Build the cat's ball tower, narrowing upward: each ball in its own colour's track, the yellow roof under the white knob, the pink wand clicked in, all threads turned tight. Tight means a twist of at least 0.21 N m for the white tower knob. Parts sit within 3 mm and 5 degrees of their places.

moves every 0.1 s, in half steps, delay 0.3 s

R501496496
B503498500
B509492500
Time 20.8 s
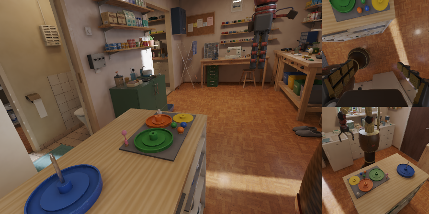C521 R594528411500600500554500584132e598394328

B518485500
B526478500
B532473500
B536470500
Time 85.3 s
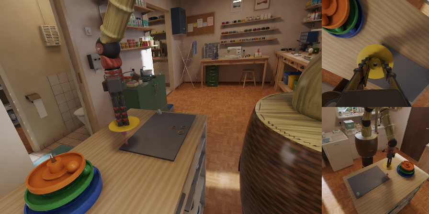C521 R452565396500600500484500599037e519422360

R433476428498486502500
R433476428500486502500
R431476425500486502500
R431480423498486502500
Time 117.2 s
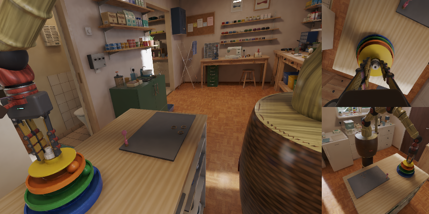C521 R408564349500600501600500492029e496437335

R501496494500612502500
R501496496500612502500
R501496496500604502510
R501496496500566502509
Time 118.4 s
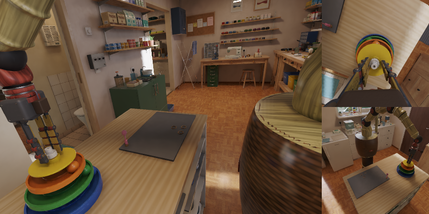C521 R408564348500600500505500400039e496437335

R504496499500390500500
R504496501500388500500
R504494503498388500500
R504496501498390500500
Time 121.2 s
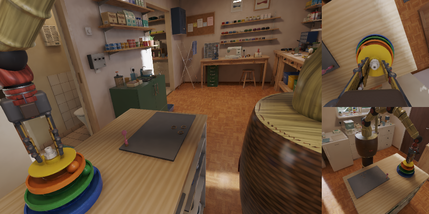C521 R408564348500600500428500431039e496437335

hold
hold
hold
hold
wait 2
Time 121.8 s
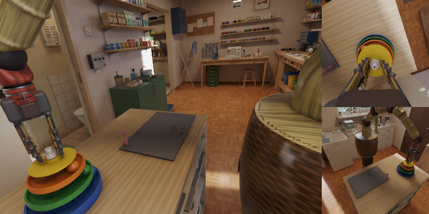C521 R408564348500600500428500430034e496437335

hold
hold
hold
hold
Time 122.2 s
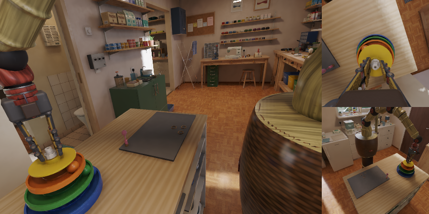C521 R408564348500600500428501430030e496437335

R500496498500546502500
R500496498500594502500
R500496498500610502500
R502496498500612502500
R502496498500612502500
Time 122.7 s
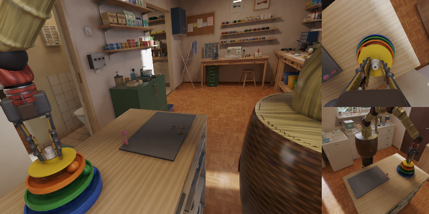C521 R408564348500600500414500449030e496437335

R502496498500612502500
R504496499500612502500
R504496499500612502500
R504496499500612502500
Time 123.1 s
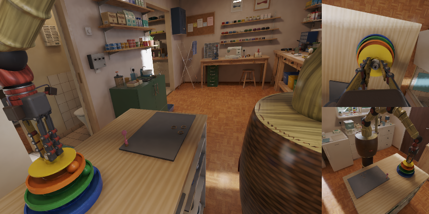C521 R408565348500600500404500529030e496437335

R504496499500612500500
R505496497500612500500
R505496497500612502500
R507496497500612500500
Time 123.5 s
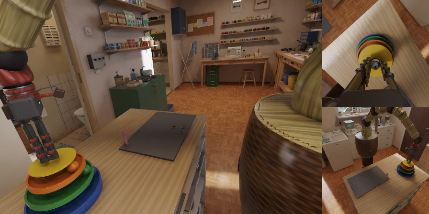C521 R408565349500600500458500591030e496437335

R507496497500612500500
R505496495500614500500
R505496495500614500500
R505496495500612500500
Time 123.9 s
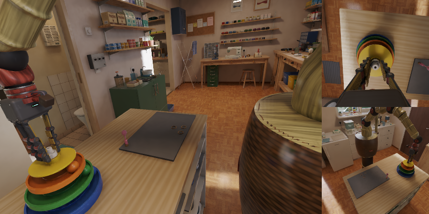C521 R408565349500600500539500592030e496437335

R505496495500612500500
R503496494500612500500
R503496494500612500500
R503496494500612500500
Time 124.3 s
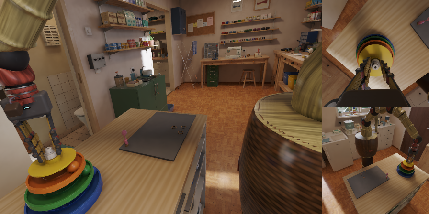C521 R408565349500600500595500533030e496437335

R503496494498612500500
R501496494498612500500
R501496494498612500500
R501496494500612500500
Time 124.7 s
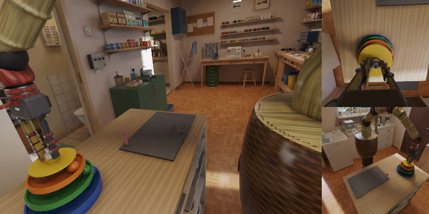C521 R408565349500600501587500451030e496437335

R501496494500604502510
R501496496500566502509
hold
hold
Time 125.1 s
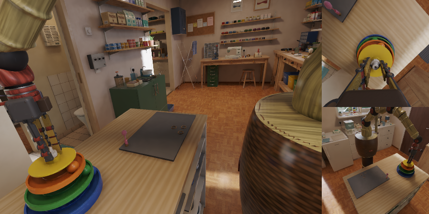C521 R408565349501600501523500403030e496438335

hold
hold
R506494503498494500500
R504494501498454500500
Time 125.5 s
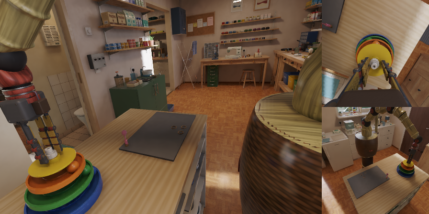C521 R408565348500600500504500400039e496438335

R502496500500412500500
R502496498500394500500
R504496499500390500500
R504496501500388502500
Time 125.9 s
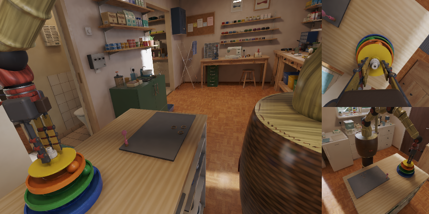C521 R408565348501600500528500404039e496437335

R504496501500388502500
R504496503500390500500
R504496501500390500500
R504496501498390500500
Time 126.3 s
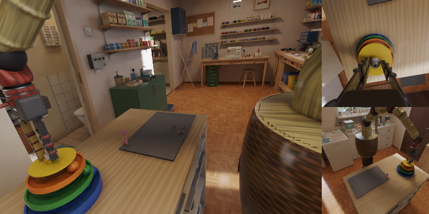C521 R408565348500600500590500456039e496437335

R504496501500390500500
R504496501500390500500
R504496501500388500500
R504496501500388500500
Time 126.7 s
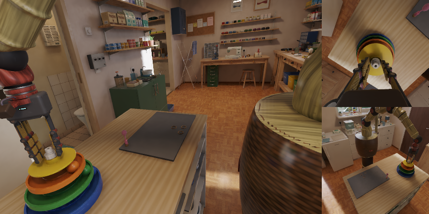C521 R408565348500600500593500537039e496437335

R504496501500390500500
R502496500500390500500
R502496500500390500500
R504496501500390500500
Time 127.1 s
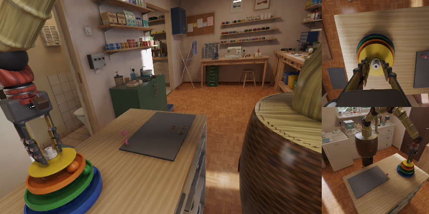C521 R408565348500600500534500594039e496437335

R504496501500390500500
R504496501500390500500
R504496501500388500500
R502496500500388502500
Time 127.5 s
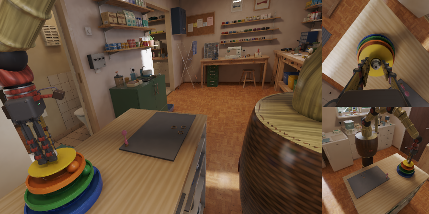C521 R408565348500600500454500589039e496437335

R502496500500398502500
R504496501500436500500
hold
hold
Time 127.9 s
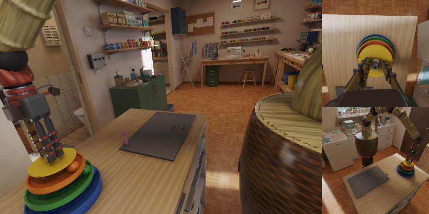C521 R408565348500600500403500525039e496437335

R504496501500500500475
hold
hold
hold
hold
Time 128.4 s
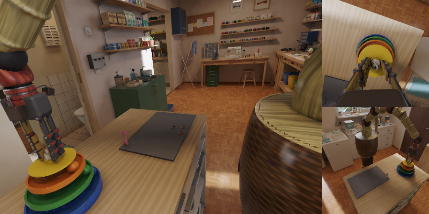C521 R408565348500600500400500506039e496437335

hold
hold
hold
hold
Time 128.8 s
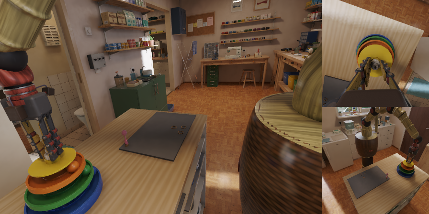C521 R408565348500600500400500507030e496437335

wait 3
R506496503
R507496503
hold
hold
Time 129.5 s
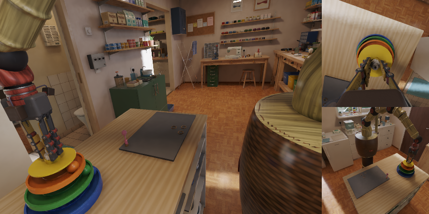C521 R408565348500600500400500507029e496437335

R507496503500544500500
R507496503500588500500
R507496503500604500500
R507496503500606500500
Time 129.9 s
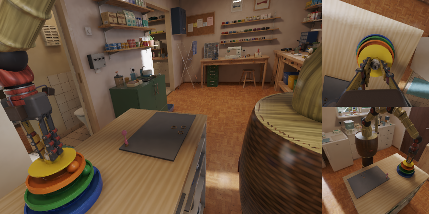C521 R408565348500600500401500510029e496437335

R509496504500606500500
R509496504500606500500
R510496502500606498500
R510496502500606498500
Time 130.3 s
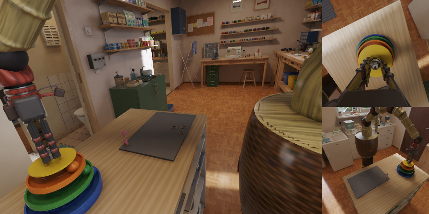C521 R408565349500600500436500577029e496437335

R510496502500606498500
R510496500500606498500
R510496500500606498500
R508496500500606498500
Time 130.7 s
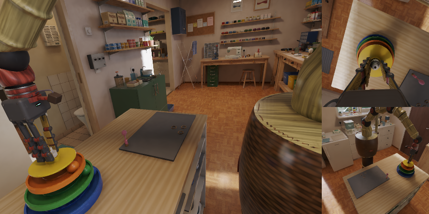C521 R407565349499600500510500600029e496437335

R508496500500606498500
R508496500500606498500
R508496500498606498500
R507496497498602500500
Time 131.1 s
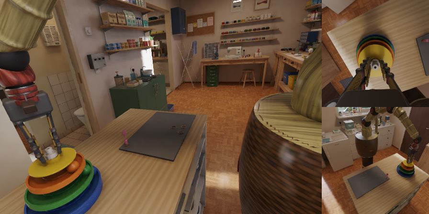C521 R408565349499600500577500563029e496437335

R507496497500582500500
R507496497500560500500
R504496499500552500500
R504496499500550500500
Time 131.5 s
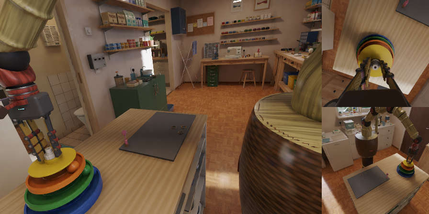C521 R408565349500600500600500493029e496437335

R504496499498550500500
R504496499500546500500
R504496501500530500500
hold
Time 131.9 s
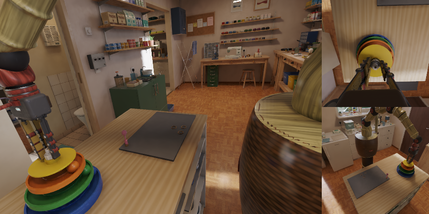C521 R408565349500600501591500458030e496437335

hold
R506496501500504500512
hold
hold
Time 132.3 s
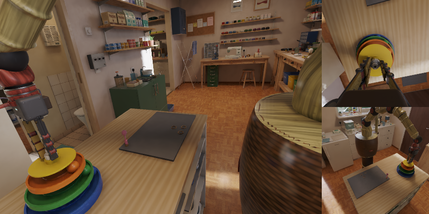C521 R408565349500600500583500444029e496437335

hold
hold
hold
hold
hold
